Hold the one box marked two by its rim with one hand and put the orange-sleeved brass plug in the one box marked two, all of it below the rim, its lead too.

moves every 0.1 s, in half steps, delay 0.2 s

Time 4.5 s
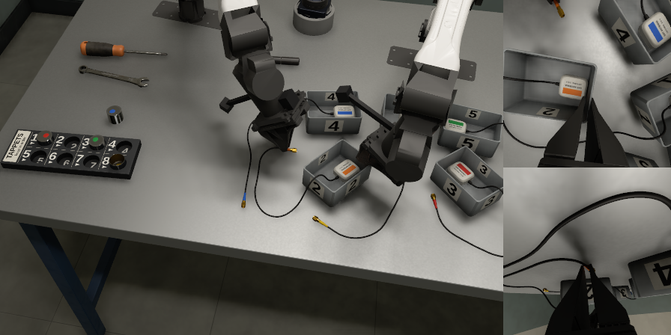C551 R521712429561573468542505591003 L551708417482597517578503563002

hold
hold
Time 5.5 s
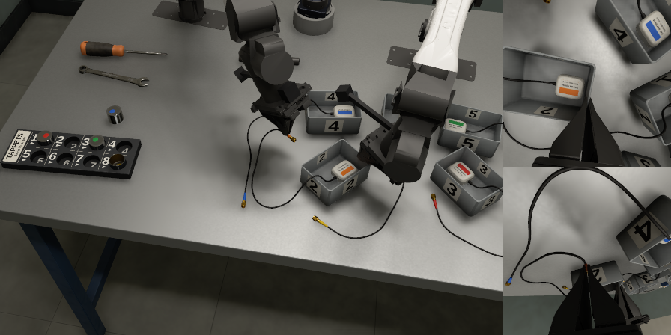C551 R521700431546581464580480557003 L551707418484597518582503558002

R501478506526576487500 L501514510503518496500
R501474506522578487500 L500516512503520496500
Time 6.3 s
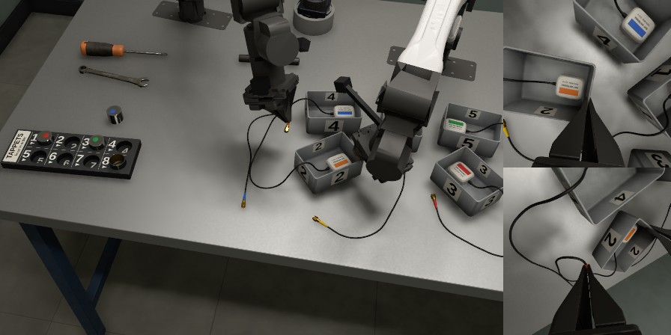C551 R521695434522587456582459460003 L549708421488597521591502540002

R546480442485494494500 L499522506
R564488416476464501500 L499524506503508494500
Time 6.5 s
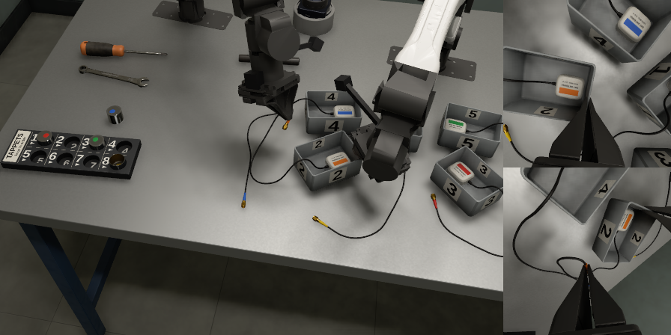C551 R522694433518587455571457445003 L549708422489597521593502537002

R570514415475446507500
R562542432480446511500
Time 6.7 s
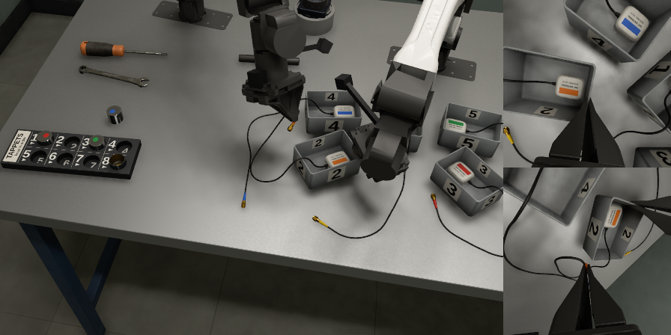C551 R526691427522584450573452451003 L549708422489597521593503535002

R542568459490460511500
R525582479499474508500
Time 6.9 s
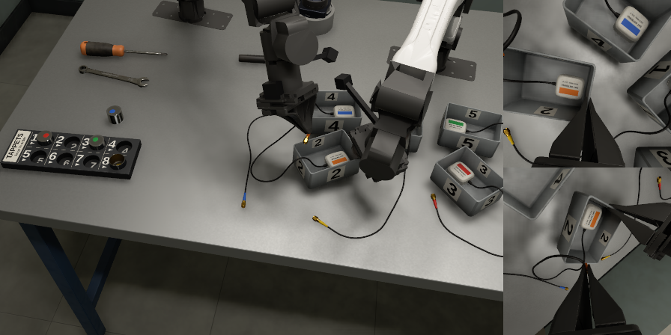C551 R533692418529579447581450470003 L549708422490597521594502535002

R515574494501486504500
R514554498500492502512
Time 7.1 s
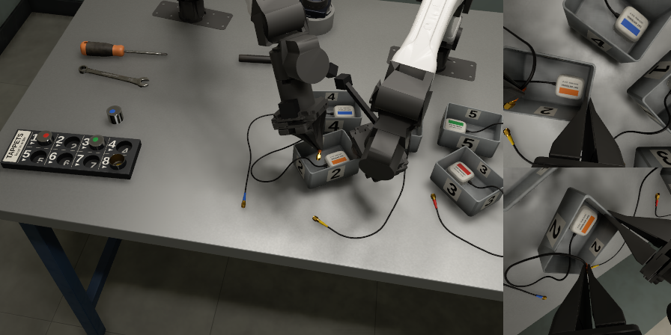C551 R536699415532579448586453481003 L549708422490597521594502535002

R508534499
hold
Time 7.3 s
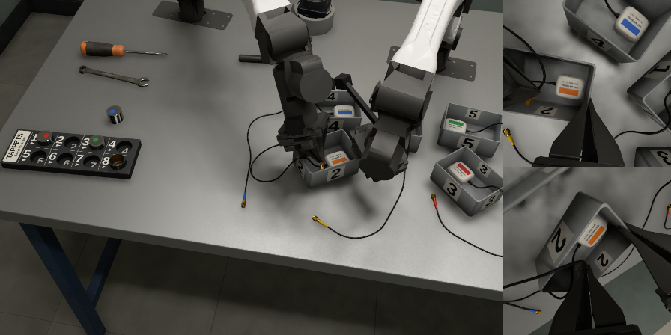C551 R537705414533580450587454484003 L549708422490597521594502535002

hold
R501520506
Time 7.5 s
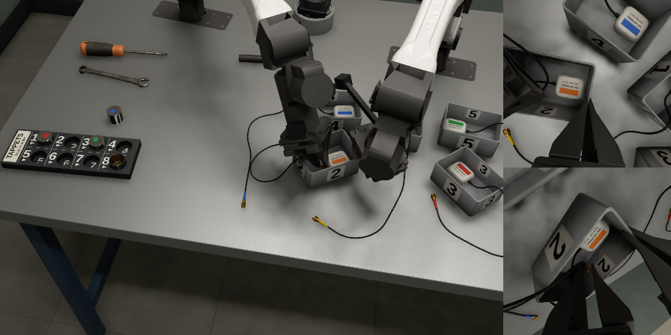C551 R538705413534579449587453485015 L549708422490597521594502535002

R503498506500498500500
R503470506496498497500
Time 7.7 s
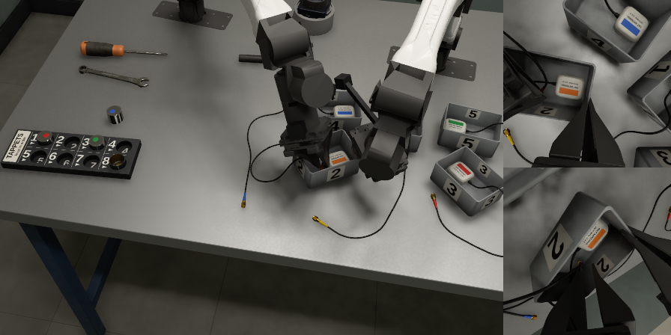C551 R538705413534579449587453485015 L549708422490597521594502535002

R501432506491498495500
R497398506487500492500
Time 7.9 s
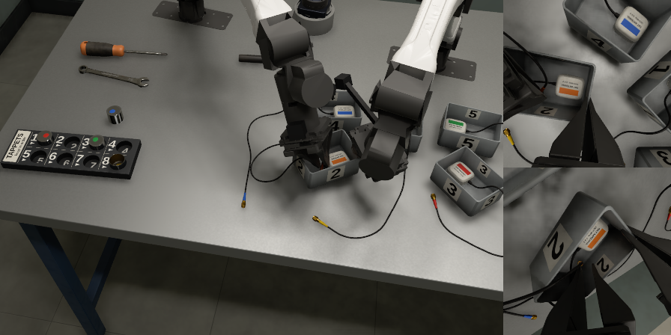C551 R538705414534579448587453486015 L549708422490597522594502535002

R470394500489508492500
R436412497497516492505
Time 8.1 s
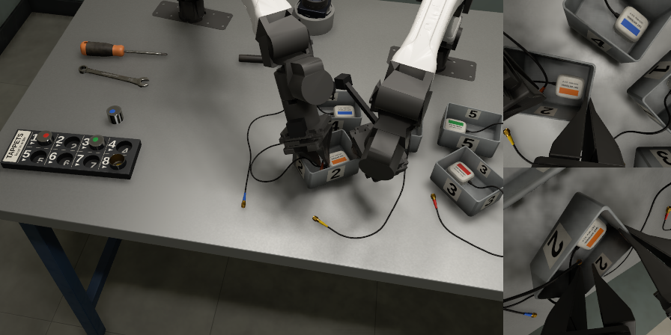C551 R537700414535577447587452486015 L549708422490597522594502535002

R404440497508526489500
R393464501516536486505
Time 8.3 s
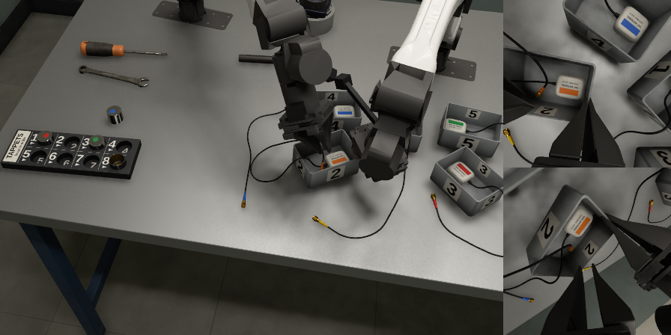C551 R534691413535575443585449486017 L549708422490597522594502535002

R411482518529544480500
R441490532540550473505
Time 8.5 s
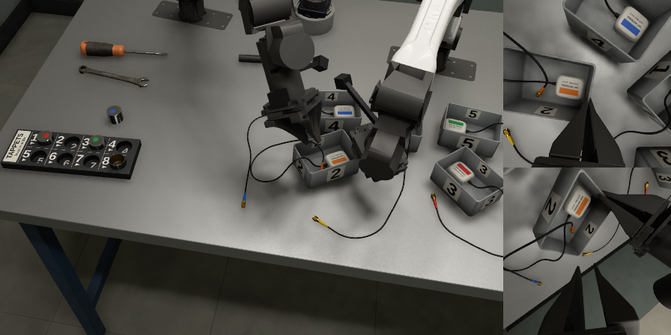C551 R522686412531576442580446472025 L549708422490597522594502535002

R462492539545554470500
R474492541545556468500
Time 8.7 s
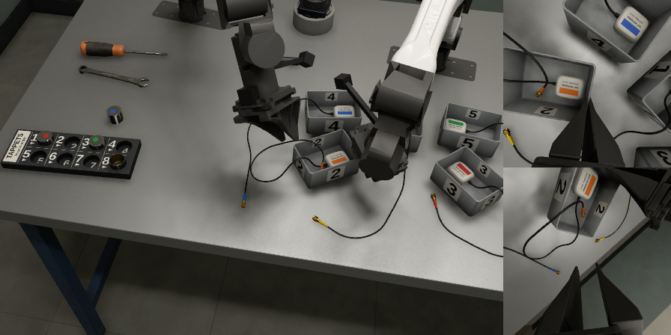C551 R517686414529579446572445458030 L549708422490597522594502535002

R483488536545556470500
R487488535544556472500
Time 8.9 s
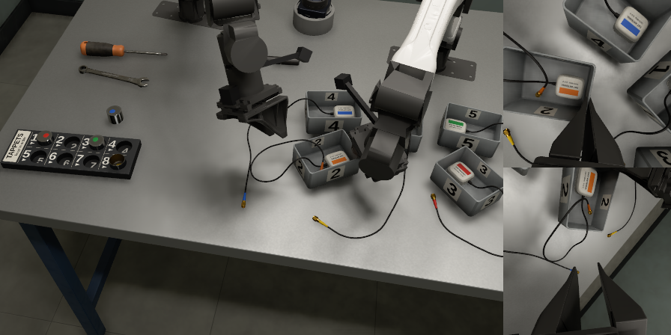C551 R513686417527584454557447437030 L549708422490597522594502535002

R487484533546558476500
R487488524543560478500
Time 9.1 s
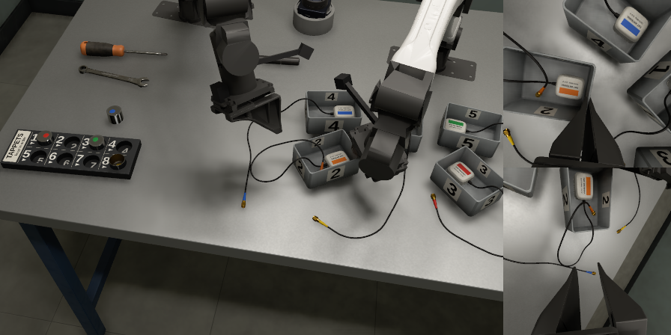C551 R512687421528589463539454420030 L549708422490597522594502535002

R487500506539556481500
R486522488536550485500
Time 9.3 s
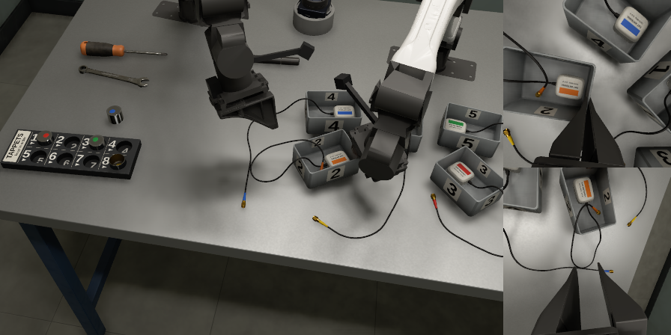C551 R511686424528592472519466408030 L549708422490597522594502535002

R486540470528536490500
R483554461517524494500
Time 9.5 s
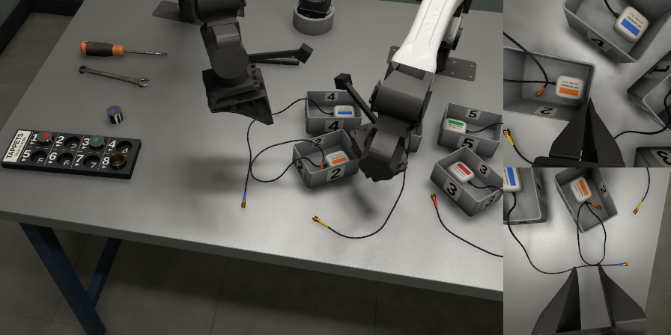C551 R509687425528593478499477403030 L549708422490597522594502535002

R487554466510514497500
R490542472506508497500
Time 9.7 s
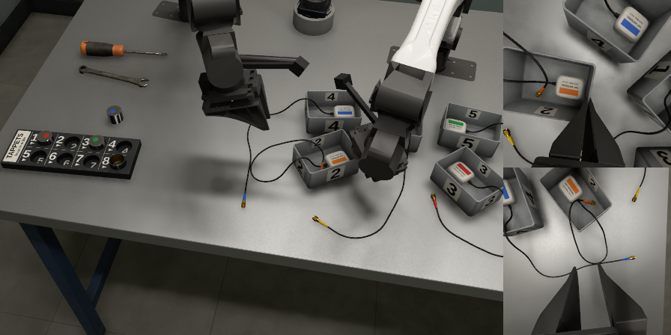C551 R508690421529594481488484402030 L549708422490597522594502535002

R495526481
hold
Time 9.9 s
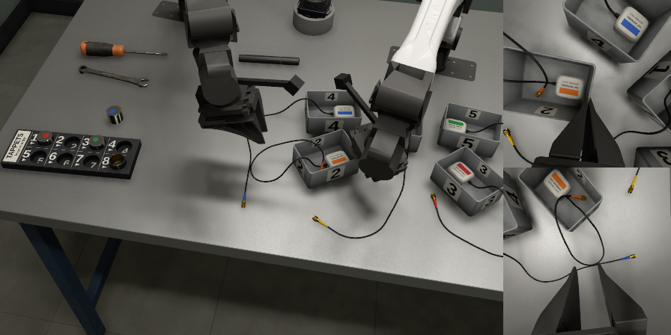C551 R507695418529594483484487402030 L549708422490597522594502535002

hold
hold
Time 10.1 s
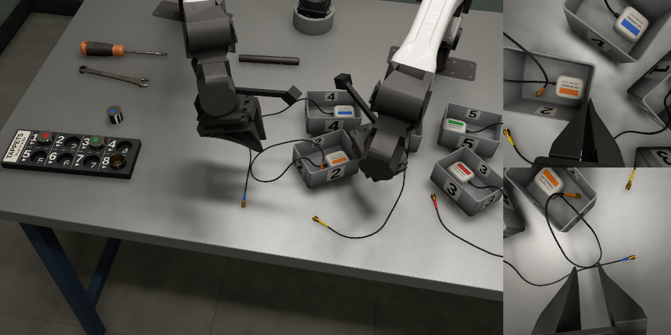C551 R506697417529594483483488402030 L549708422490597522594502535002

R516528488500500498500
R525548479498498498500
R511550463498504498500
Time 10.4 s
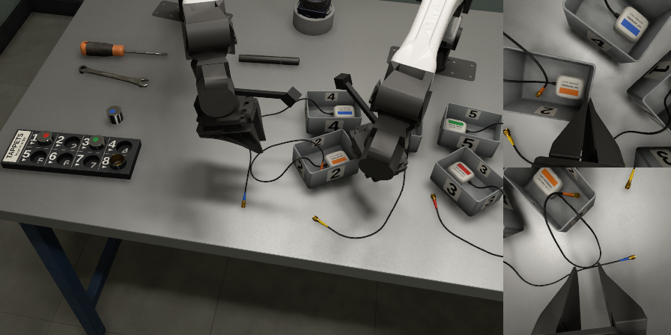C551 R507697417529594483484488402030 L549708422490597522594502535002

R496542457499508496500
R499550465501506496500
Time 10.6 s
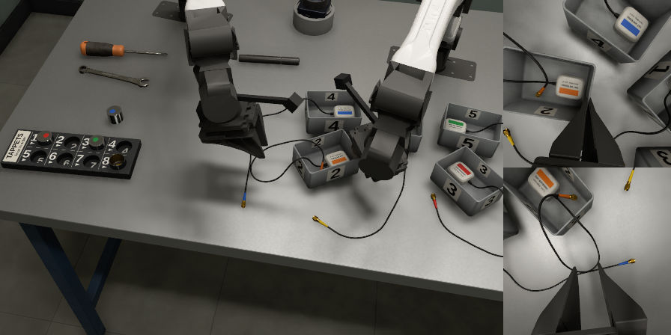C551 R508702414529594482484486402030 L549708422490597522594502535002

R503564480504502499500
R503564492
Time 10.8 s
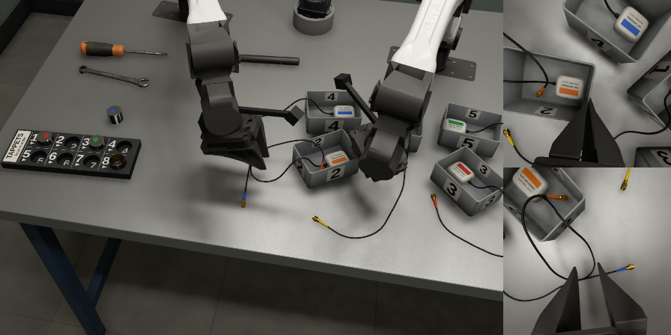C551 R508705410530593480481486403030 L549708422490597522594502535002

R499552492502502498482
R501532496
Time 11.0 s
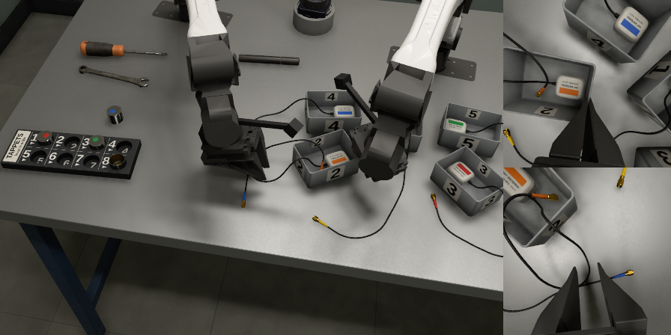C551 R509711410530594482481488403030 L549708422490597522594502535002

hold
R497526490497502504500
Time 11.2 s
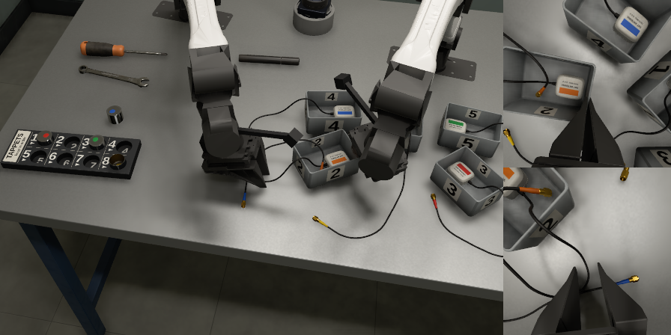C551 R509713410532593484481489402014 L549708422490597522594502535002

R497526490497502504488
hold
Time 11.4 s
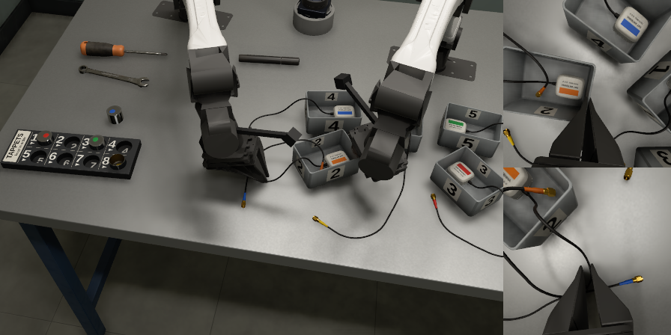C551 R509713410532593484481489402012 L549708422490597522594502535002

hold
hold
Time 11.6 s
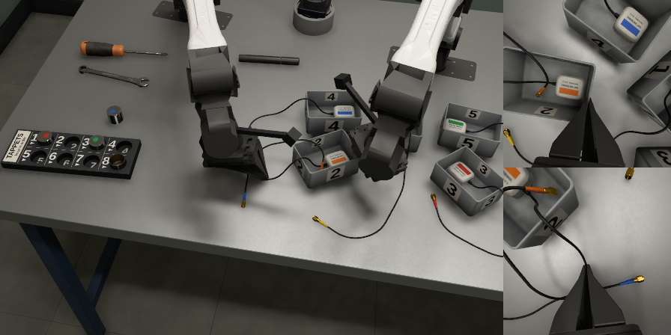C551 R509713410532593483481489402000 L549708422490597522594502535002

hold
hold
